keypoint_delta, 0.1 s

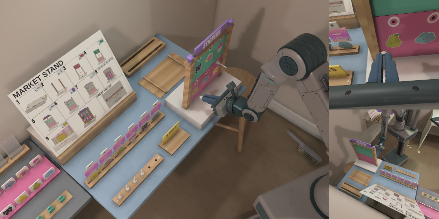R 171 1081 794, -67 48 57, 65 1 76, 4. Base. Camera 1218, 0 83 57, 100 -1 0

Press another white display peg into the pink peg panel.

R525511524489460515483460508 B500500500
